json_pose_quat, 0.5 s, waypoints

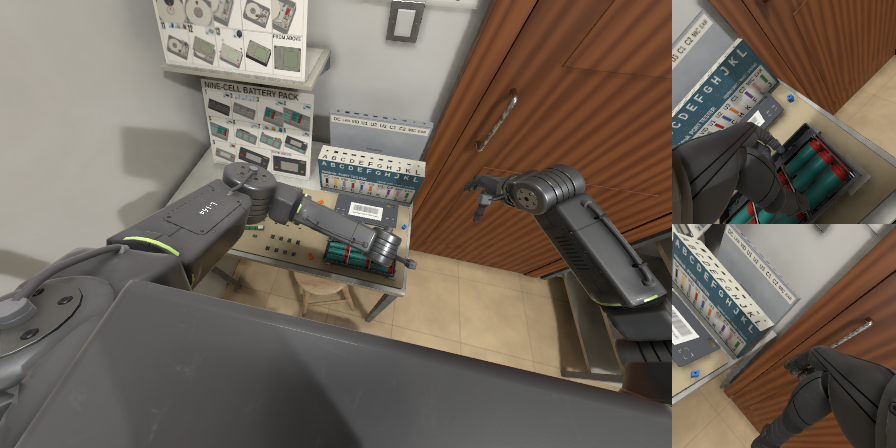R 527 -264 214, 0 0 -100, 99 14 0, 81, tips 13 -10 103, 18 89 104, 3 89 105, -11 90 102, -24 88 86. L 398 -59 63, -17 2 -99, -98 9 17, 39, tips 13 -6 105, 13 -77 106, 5 -36 62, -8 -34 55, -18 -32 50. Base. Head 12 60. Camera 119 11 695, 49 11 -87, 21 -98 0
{"right": {"position": [0.527, -0.264, 0.214], "rotation": [0.001, 0.655, 0.756, 0.000], "gripper": 0.081, "thumb": [0.013, -0.010, 0.103], "index": [0.018, 0.089, 0.104], "middle": [0.003, 0.089, 0.105], "ring": [-0.011, 0.090, 0.102], "little": [-0.024, 0.088, 0.086]}, "left": {"position": [0.398, -0.059, 0.063], "rotation": [0.054, 0.673, -0.735, -0.064], "gripper": 0.039, "thumb": [0.013, -0.006, 0.105], "index": [0.013, -0.077, 0.106], "middle": [0.005, -0.036, 0.062], "ring": [-0.008, -0.034, 0.055], "little": [-0.018, -0.032, 0.050]}, "base": [0.000, 0.000, 0.000], "head": [0.211, 1.046]}

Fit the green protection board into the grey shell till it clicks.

{"right": {"position": [0.527, -0.263, 0.214], "rotation": [0.002, 0.655, 0.756, 0.000]}, "left": {"position": [0.413, 0.104, 0.065], "rotation": [0.105, 0.449, -0.863, -0.206], "gripper": 0.023, "thumb": [0.013, -0.016, 0.105], "index": [0.013, -0.063, 0.106], "middle": [0.005, -0.037, 0.063], "ring": [-0.008, -0.034, 0.056]}}
